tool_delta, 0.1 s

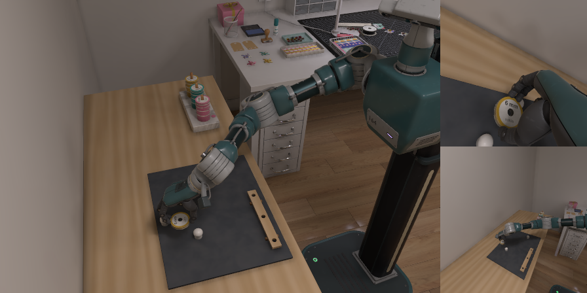R -137 864 714, -2 100 0, -100 -2 7, 50, tips 15 12 124, 24 76 125, 7 77 125, -10 40 60, -21 39 55. Base. Camera 948, -2 64 76, 100 3 0

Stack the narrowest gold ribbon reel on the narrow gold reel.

R470503479500500499485t500507500i500497500m500497500r500501499l500501499 B500500500
